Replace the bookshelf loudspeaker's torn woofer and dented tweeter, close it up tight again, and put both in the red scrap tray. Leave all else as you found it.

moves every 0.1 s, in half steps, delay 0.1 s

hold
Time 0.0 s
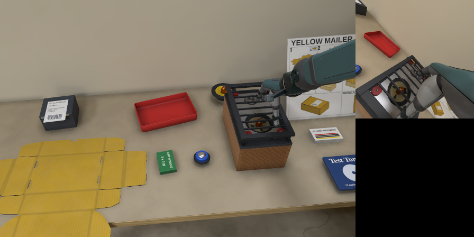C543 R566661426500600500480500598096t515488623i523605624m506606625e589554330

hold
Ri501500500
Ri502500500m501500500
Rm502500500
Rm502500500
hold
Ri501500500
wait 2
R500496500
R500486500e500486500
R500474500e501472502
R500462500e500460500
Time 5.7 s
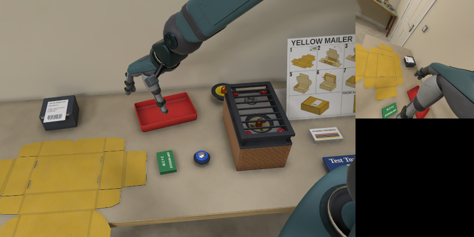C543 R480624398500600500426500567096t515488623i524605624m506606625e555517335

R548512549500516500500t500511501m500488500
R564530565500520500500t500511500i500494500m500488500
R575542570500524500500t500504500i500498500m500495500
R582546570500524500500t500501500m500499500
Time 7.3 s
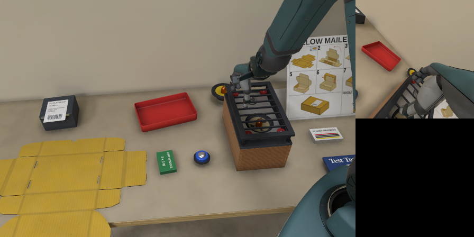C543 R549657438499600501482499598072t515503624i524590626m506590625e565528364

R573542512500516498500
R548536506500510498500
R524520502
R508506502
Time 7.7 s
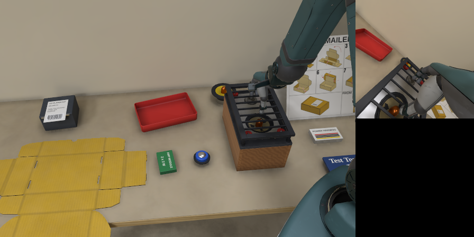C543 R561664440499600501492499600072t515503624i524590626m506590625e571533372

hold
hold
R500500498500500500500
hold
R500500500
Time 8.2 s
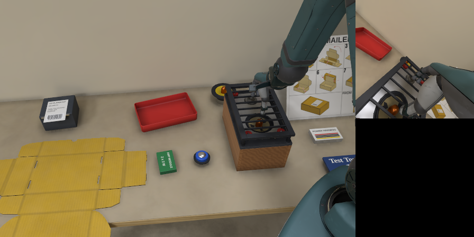C543 R562665440499600501493499600072t515503624i524590626m506590625e571534372

hold
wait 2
R497514503
R497528505
R497530505
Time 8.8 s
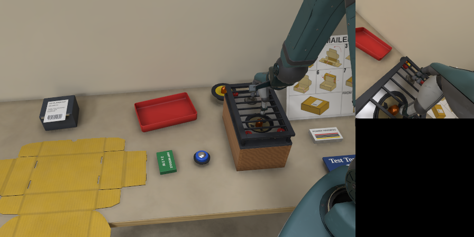C543 R562666440499600501493499600072t515503624i524590626m506590625e571534373

R498524501
R500512500
hold
hold
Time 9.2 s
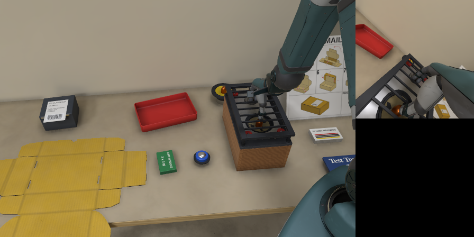C543 R562671440499600501493499600072t515503624i524590626m506590625e571538377

Rt500507500i500496500m500494500
Rt500513500i500489500m500488500
Rt500513500m500488500
Rt500499500i500491500m500499500
Rt501516499i499495499m500494498
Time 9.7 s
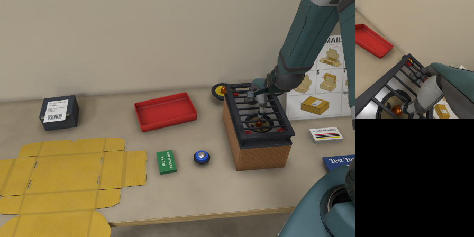C543 R562671441499600501493499600061t515509624i524584626m506584626e571538377

Rt502533494i498488498m500486496
Rt504546488i498481497m500480494
hold
Rt504545487i499478497m499477494
hold
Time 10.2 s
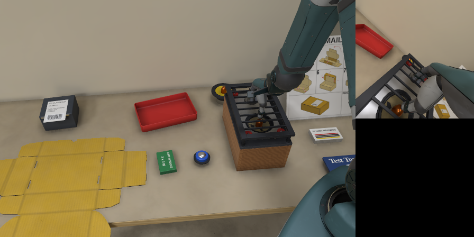C543 R562671440499600501493499600058t515511624i524583625m506583625e571538377

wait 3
R500472502
R500448502
R500450500
R501470496
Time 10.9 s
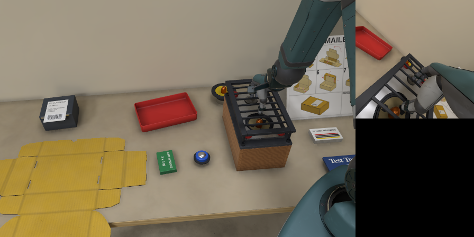C543 R562666441499600501493499600058t515511624i524583625m506583625e571534373

R500486500
hold
hold
hold
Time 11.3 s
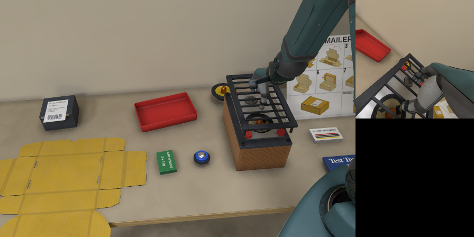C543 R562662441499600501493499600058t515511624i524583625m506583625e571532370

hold
hold
hold
R481488503500496500500
R457478508500490500500
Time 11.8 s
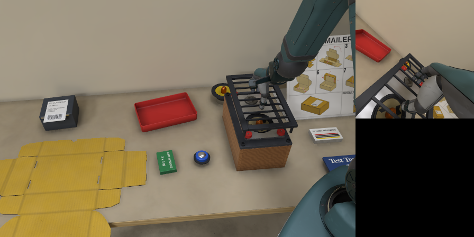C543 R561662441499600501492499600058t515511624i524583625m506583625e571532371

R425482512500484500500
R402492515500480500500
R390498512500478500500
R385500507500478500500
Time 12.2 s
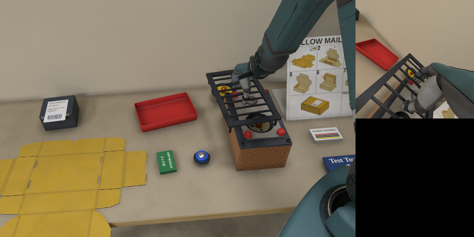C543 R545659444499600501480499598058t515511624i524583625m506583625e566532370

R385498500500478502500
R386498496500478500500
R385500490500478500500
R385500484501478502500
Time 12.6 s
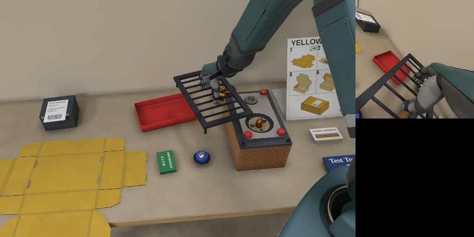C543 R524659444499600500466500594058t515511624i524583625m506583625e556535370

R386498478501478502500
R386498476500478500500
R390500471500480500500
R391500467500480502500
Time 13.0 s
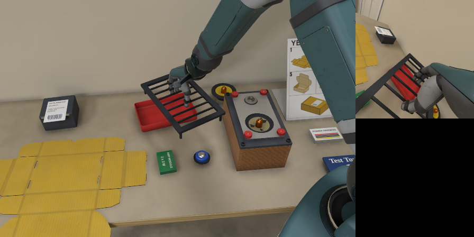C543 R500659441500600500451500587058t515511624i524583625m506583625e545538369

R393498459500480502500
R394498455500480502500
R395498451500480500500
R397500450500480500500
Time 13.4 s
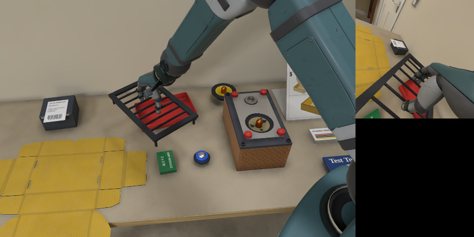C543 R477659433499600500438500579058t515511624i524583625m506583625e536542367

R400498444500480502500
R401500441500480502500
R404500437500480502500
R409506434500482502500
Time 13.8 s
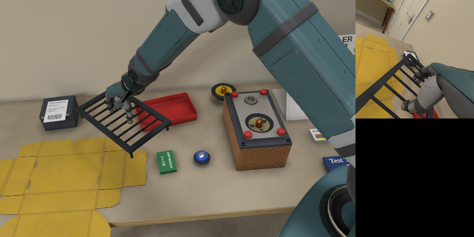C543 R453659421499600500426500567058t515511624i524583625m506583625e526546362

R417524436500482502500
R428550441500484500500
R449578456500490500500
R471598474500494502500
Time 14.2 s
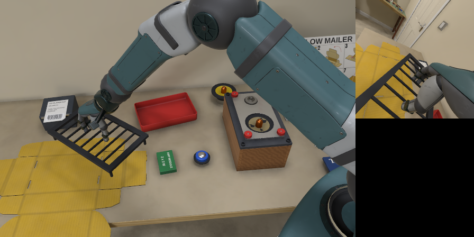C543 R438665410500600500419500559058t515511624i524583625m506583625e517553358

R489608487
R497608495
R502600500
R502586500
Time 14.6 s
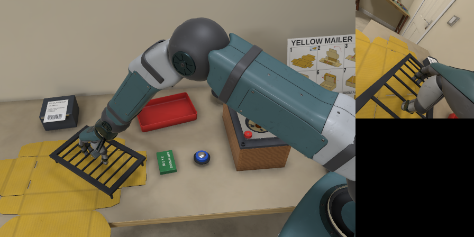C543 R434690406499600499417500556058t515511624i524583625m506583625e509569361

R502560500
R502534500
R502512500
hold
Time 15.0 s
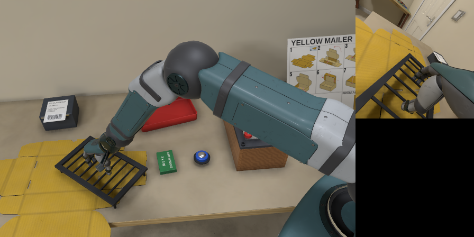C543 R434701406499600500418499557058t515511624i524583625m506583625e506580363

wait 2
R502506500t501524496i499489499m500488498
Rt500499500i500499500m500499500
Rt500498500i500502500m500502500
Rt500497500i500504500m500504500
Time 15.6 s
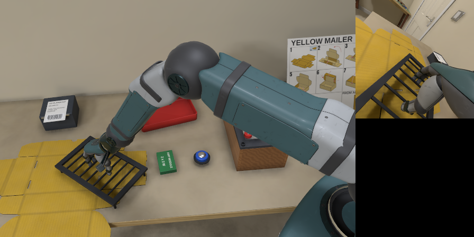C543 R434701406499600500418499557061t515509624i524584625m506584625e506580363

Rt500491499i500508500m500508500
Rt500493500i500508500m500508500
R500498500t500498500i500502500m500503500
Rt500502500i499497500
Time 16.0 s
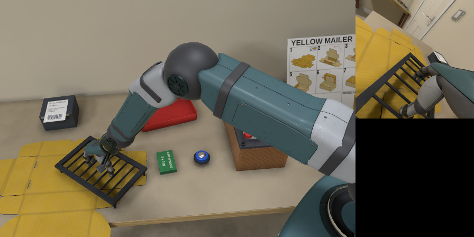C543 R435702406499600500418499557076t515501624i524592625m506592625e506580363

Rt500503500m500499500
Rt500502500m500499500
R500492500i500499500
R500478500m500497500
R500460500
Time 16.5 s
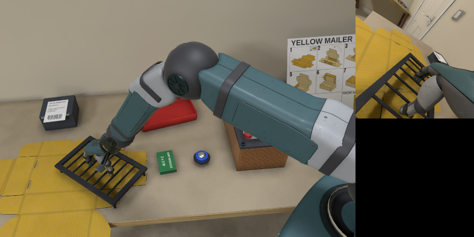C543 R434701406499600500418499557071t515504624i523589625m506591625e506580363

R502442500
R502424500t500513500i500488500m500489500
R502408500m500488500
R509400504496508501500t500512500i500489500m500488500
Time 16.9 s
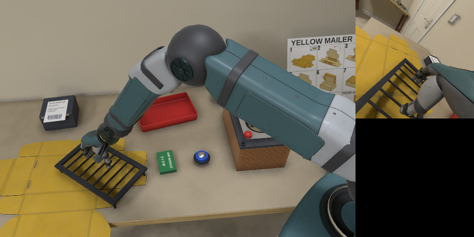C543 R435689406499600500418499557064t515507624i524586626m506586625e509570361

R523402514489518501500t500503500i500499500m500498500
R547416526481534503500t501515498i499492499m500493498
R572440534471552507500t500502500i500496500m500496500
R589464541465566510500t500499500i500499500m500499500
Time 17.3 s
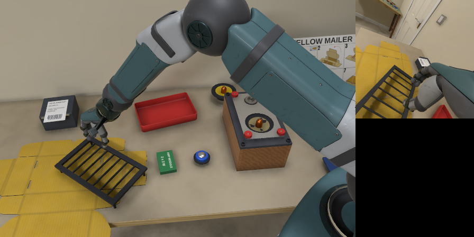C543 R438671408497600495423501564044t515518624i524577626m506576625e516554359

R599484543462574511500t501512498i500493499m500493499
R603494542460580511500t500499500i500499500m500500501
R606498539462582511500t500510498i500494499m500495499
R609498535464584512500t499493502i501503501m500503501
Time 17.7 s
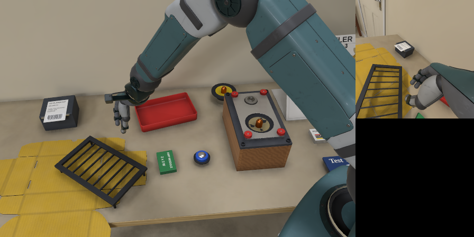C543 R459664416478594473470520593026t516528623i523569625m506569624e527545363

R610498531466586512500t499495501
R613498528467586510500
R614498524468588511500t500497500i500502500
R613498520470590511500
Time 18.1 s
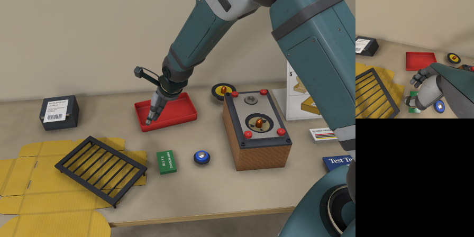C543 R481663422451583473525543586034t515523624i524571626m506572625e537540365

R612498513473590510500
R609498509473590508500
R610498505473592508500
R610500498476592506500
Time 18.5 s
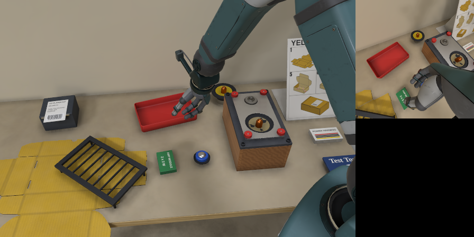C543 R503661425433574496566561543036t515521624i524572626m506572625e547535366

R607502494478592505500
R604500489479592503500
R603502482479592503500
R598504479479592501500
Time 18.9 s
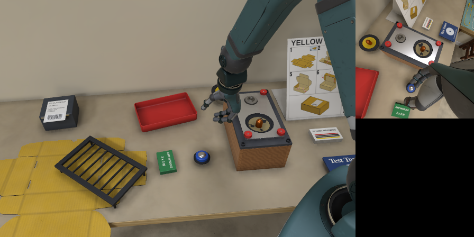C543 R526661424439573529572567483036t515521624i524573626m506572625e555531365

R595510476482590500500
R576516478486572499500
R545526484490546498500
R520526493494522499500
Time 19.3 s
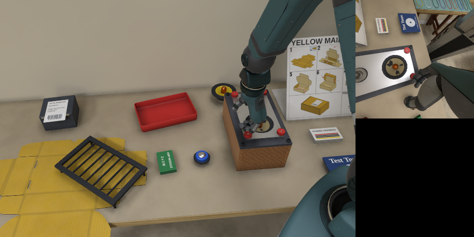C543 R546663420465578551546562436036t515521624i524573626m506572625e561529365

R507514498498508500500
hold
hold
hold
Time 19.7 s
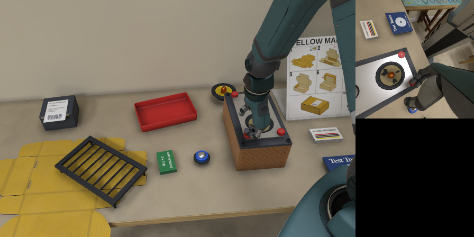C543 R549666419471580553539560430036t515521624i524573626m506572625e562531367

hold
hold
hold
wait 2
R502506499
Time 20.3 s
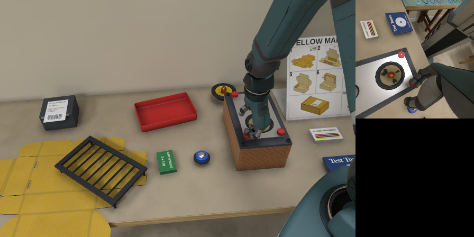C543 R549666419471580553539560430036t515521624i524573626m506572625e562531367

R505514497
R501524502
R496528507500490500500
R491520504500450500500
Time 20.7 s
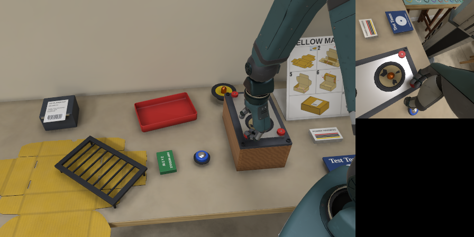C543 R549670419470580552540560431034t515521624i524570625m506570624e561532369

R489514501500406500500
R488512499502384500500i500506501m501506502
R489510495502378500500i500508501m501507502
R492510492502378500500i500509502m501509503
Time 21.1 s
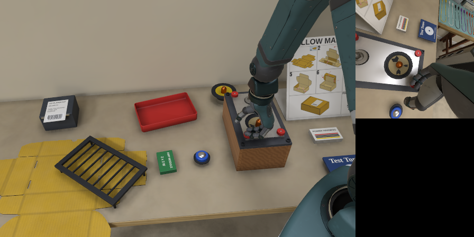C543 R547670417444580522574560470031t515521624i524567624m506567624e563533371

R494512490502378500500i500509502m501509503
R497512489502378500500i500510502m501509503
R499512487500376500500m501510503
R503512488500378500500i500511502m501511503
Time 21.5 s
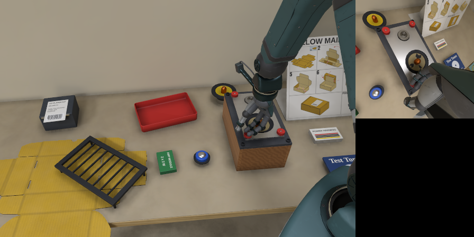C543 R547670413448580471569560540033t515521624i524569625m506569624e565534372

R505514487500378500500i500511502m501511503
R507514489498378500500i500512502m501512503
R509514490498378500500i501513502
R512514493498378500500m501513503
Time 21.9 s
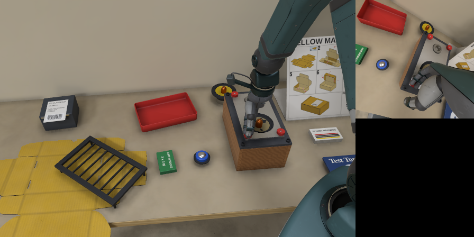C543 R550670411491580441512559580033t515521624i523569625m506569624e564535373

R514512495496380499500i501514502m501513504
R513512499496378499500i500515502m501514504
R512514501496378499500i500515501
R511514505496378499500m501513503
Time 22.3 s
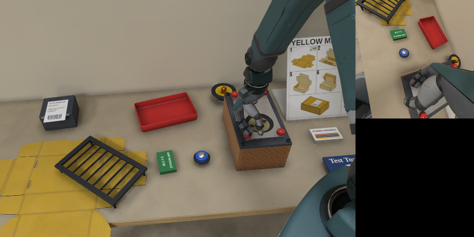C543 R554669412540581457446559560035t515521624i524570625m506571625e562536374

R509514506496378499500
R506514508498378500500i500514501
R504512509498380500500m501513503
R502512509497378497500
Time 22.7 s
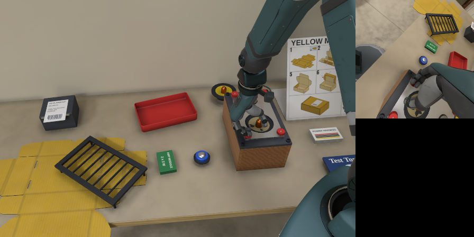C543 R555669415560580505420560496036t515521624i524572625m506572625e560536373

R500512510497378497500
R496512507499378498500
R494512507498378500500i501513501m502512502
R493512504498378500500
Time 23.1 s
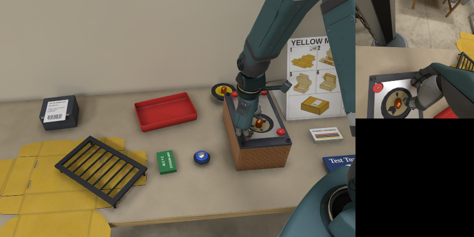C543 R554669419540579546446561441036t515521624i523573625m506572626e559534371

R494510500498386500500
R497498495498428500500
R500488490498480500500
R502488490500544500500i501510501m501509501
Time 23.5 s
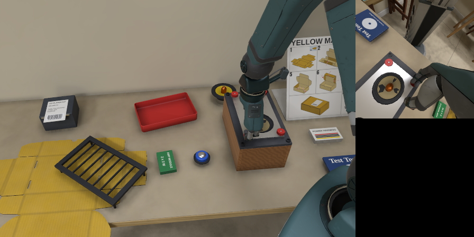C543 R551668420499580560502560420042t515521624i524578626m507578627e560533369

R503496495500594500500i501504500m500503500
R502500499500616500500i500497500m499494499
R504500499500620500500i500490499m499490498
R503500497500620500500i499489499m499491498
